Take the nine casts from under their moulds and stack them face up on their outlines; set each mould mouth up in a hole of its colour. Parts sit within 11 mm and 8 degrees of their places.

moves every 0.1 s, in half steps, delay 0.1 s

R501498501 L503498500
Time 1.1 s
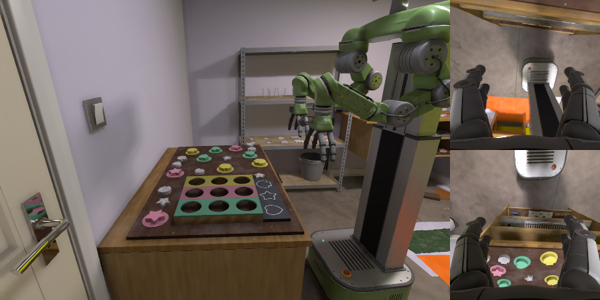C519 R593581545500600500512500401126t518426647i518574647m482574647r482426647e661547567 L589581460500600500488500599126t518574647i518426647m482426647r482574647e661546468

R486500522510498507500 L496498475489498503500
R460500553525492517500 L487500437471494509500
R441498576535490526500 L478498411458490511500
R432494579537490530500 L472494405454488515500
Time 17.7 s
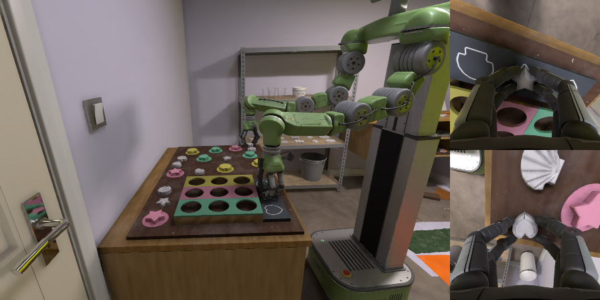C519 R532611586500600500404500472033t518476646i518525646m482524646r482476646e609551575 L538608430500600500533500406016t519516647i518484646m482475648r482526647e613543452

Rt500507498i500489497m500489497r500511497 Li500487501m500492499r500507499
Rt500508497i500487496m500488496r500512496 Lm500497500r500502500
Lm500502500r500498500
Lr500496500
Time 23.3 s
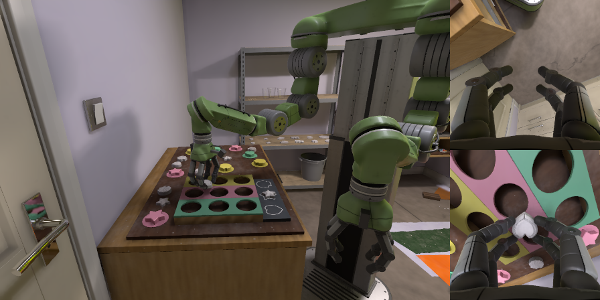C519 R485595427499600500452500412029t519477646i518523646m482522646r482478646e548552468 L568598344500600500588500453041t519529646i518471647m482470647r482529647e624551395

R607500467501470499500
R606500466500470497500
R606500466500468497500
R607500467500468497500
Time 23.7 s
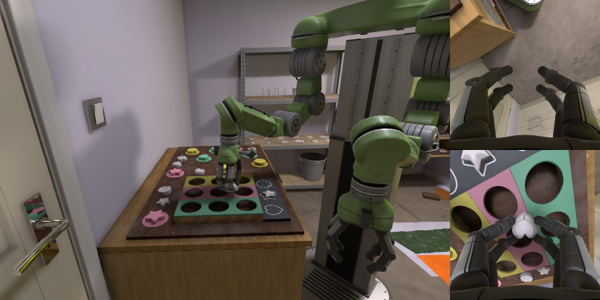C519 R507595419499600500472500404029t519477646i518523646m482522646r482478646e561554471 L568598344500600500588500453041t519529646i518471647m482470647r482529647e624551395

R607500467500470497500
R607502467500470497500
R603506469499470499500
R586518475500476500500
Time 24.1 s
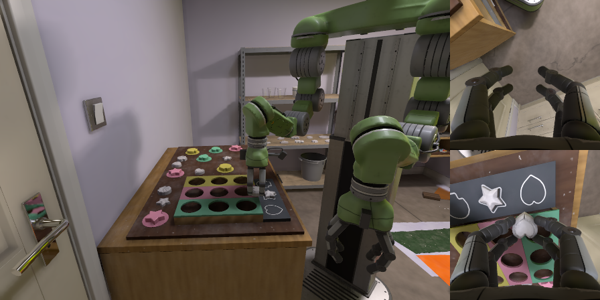C519 R529596412499600500494500400029t519477646i518523646m482522646r482478646e570555474 L568598344500600500588500453041t519529646i518471647m482470647r482529647e624551395

R563530481501482499500
R535528491500490497500
R511514497
R501504501
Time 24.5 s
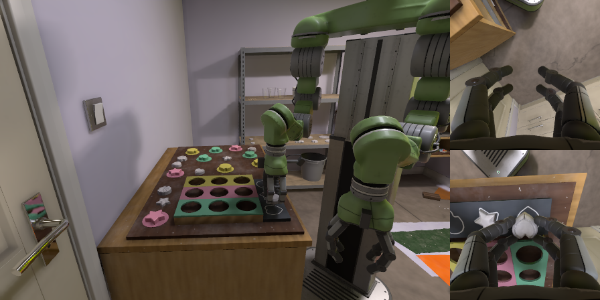C519 R537601410500600500502500400029t519477646i518523646m482522646r482478646e573557475 L568598344500600500588500453041t519529646i518471647m482470647r482529647e624551395

hold
hold
Ri501488496m501491497r501509498
R501502501
R501512496500498500500
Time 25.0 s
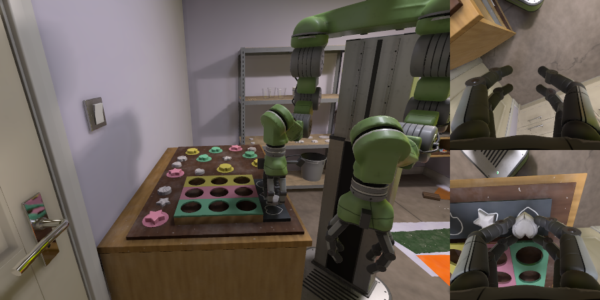C519 R537601410500600500502500400029t519477646i518522646m482521646r482478646e573557475 L568598344500600500588500453041t519529646i518471647m482470647r482529647e624551395

R500522492
R500524494500498500500
R500522497
R500516500
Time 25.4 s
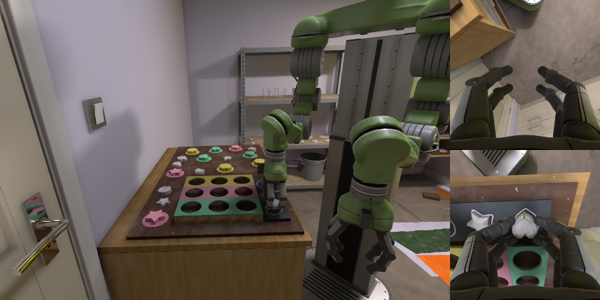C519 R537606408500600500503500400029t519477646i518522646m482521645r482478646e572560474 L568598344500600500588500453041t519529646i518471647m482470647r482529647e624551395

R501510501
R501504501
hold
hold
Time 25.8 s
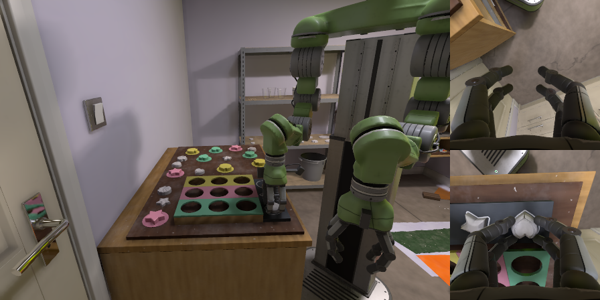C519 R537608408500600500503500400029t519477646i518522646m482521645r482478646e573560475 L568598344500600500588500453041t519529646i518471647m482470647r482529647e624551395

hold
Rt500504499i500494498m500496499r500505499
Rt500499500i500499500m500499500r500501500
Ri500501500m500501500r500499500
Rt500499500i500501500m500502500r500498500
Rt500498500i500502500m500502500r500498500
Rt500497500i500503500m500503500r500497500
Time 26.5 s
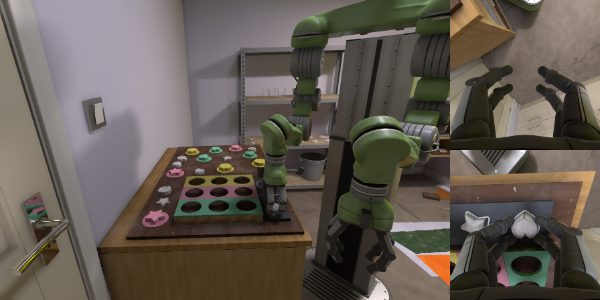C519 R537608408500600500503500400033t519475646i518524646m482524646r482476646e573560475 L568598344500600500588500453041t519529646i518471647m482470647r482529647e624551395

Rt500491500i500510500m500510500r500490500
Rt500491500i500511500m500511500r500489500
hold
hold
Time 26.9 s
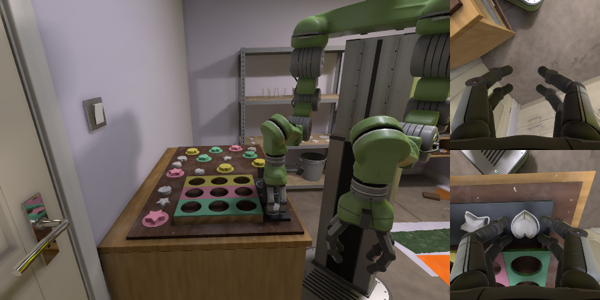C519 R537608408500600500503500400053t519466646i518534646m482534646r482466646e573560475 L568598344500600500588500453041t519529646i518471647m482470647r482529647e624551395

Rt500498501m500502501
hold
R499482504
R495448509500504500500i500500501
R480436525500518500500
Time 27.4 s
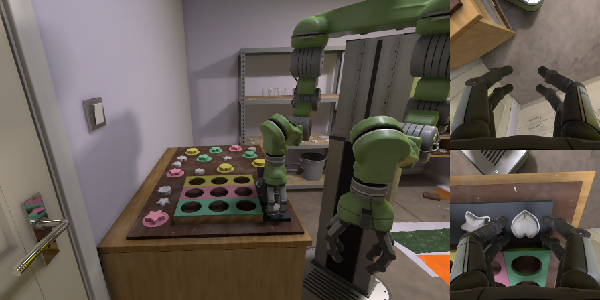C519 R536605408500600500503500400056t519464647i518536646m482536647r482464646e572558474 L568598344500600500588500453041t519529646i518471647m482470647r482529647e624551395

R459448552500536500500
R442470571500550500500
R431486580500558500500e497492524
R428496583501562501500e495500520
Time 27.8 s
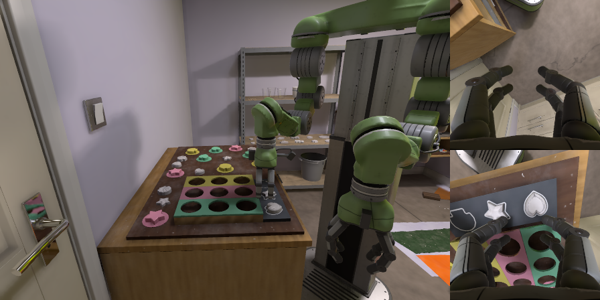C519 R527596419500600499475499403056t519464647i518536647m482536647r482464646e572554479 L568598344500600500588500453041t519529646i518471647m482470647r482529647e624551395

R428500583501564501500e494500516
R428500583501562501500e488498511
R427500585501562501500
R427500585501562501500
